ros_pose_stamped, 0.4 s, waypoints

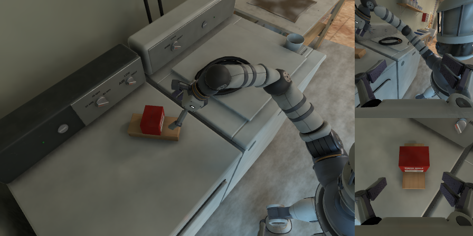R 592 -317 1052, 58 -9 -81, -16 -99 0, 120. L 320 78 1122, -33 -93 -16, -94 31 14, 120. Camera 552 135 1692, 3 -55 -83, -100 2 -6
right_pose: {position: {x: 0.5920, y: -0.3175, z: 1.0518}, orientation: {x: 0.947, y: -0.077, z: 0.310, w: 0.025}}
right_gripper: {position: 0.1195}
left_pose: {position: {x: 0.3205, y: 0.0775, z: 1.1221}, orientation: {x: 0.481, y: -0.591, z: 0.335, w: 0.554}}
left_gripper: {position: 0.1200}

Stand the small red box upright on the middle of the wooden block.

right_pose: {position: {x: 0.5555, y: -0.3117, z: 1.0785}, orientation: {x: 0.957, y: -0.078, z: 0.279, w: 0.023}}
left_pose: {position: {x: 0.3207, y: 0.0775, z: 1.1219}, orientation: {x: 0.482, y: -0.590, z: 0.335, w: 0.554}}
